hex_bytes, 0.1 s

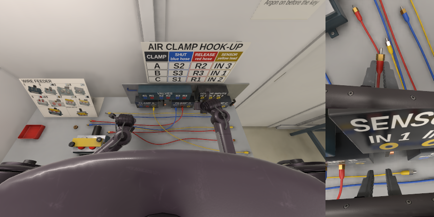R 254 660 393, 0 87 49, 100 0 0, 22. L -228 676 235, -25 96 15, 53 1 85, 12. Base. Head 0 60. Camera 778, 0 87 50, 100 0 0

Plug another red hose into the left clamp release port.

7D68EA8378148527FBCBB7F289E7EC7B98028F8FF0800800800800800
